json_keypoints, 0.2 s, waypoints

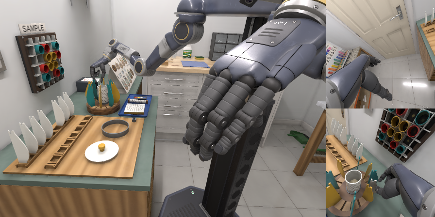R 399 -631 145, 9 28 -96, 100 -6 7, 6, tips 15 32 124, 16 62 126, 6 44 74, -10 40 66, -22 39 59. L 361 311 359, 0 0 -100, -100 0 0, 96, tips 15 12 123, 21 -106 124, 4 -106 125, -13 -107 122, -28 -104 102. Base. Camera 537 449 485, -43 -79 -44, -89 46 5
{"right": {"points": [388.8, -664.5, 259.4, 386.0, -630.0, 143.7, 412.0, -631.5, 145.6], "thumb": [15.2, 31.8, 123.9], "index": [15.7, 61.9, 125.7], "middle": [6.2, 43.7, 74.4], "ring": [-10.2, 40.4, 66.0], "little": [-21.5, 39.1, 59.4]}, "left": {"points": [360.9, 311.0, 478.7, 302.8, 310.8, 358.7, 418.8, 310.9, 358.6], "thumb": [15.1, 12.0, 123.1], "index": [21.1, -105.7, 124.2], "middle": [4.0, -106.2, 125.3], "ring": [-12.5, -106.9, 121.5], "little": [-28.1, -104.4, 102.2]}, "base": [0.0, 0.0, 0.000]}

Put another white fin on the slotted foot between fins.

{"right": {"points": [401.8, -662.5, 286.3, 398.9, -627.9, 170.7, 425.3, -629.5, 172.6], "index": [15.6, 61.9, 125.7], "middle": [6.2, 43.7, 74.5], "ring": [-10.3, 40.7, 66.1], "little": [-21.2, 39.1, 59.5]}, "left": {"points": [361.3, 310.3, 478.8, 303.0, 310.3, 358.9, 419.0, 310.3, 358.6]}, "base": [0.3, 0.1, 0.000]}
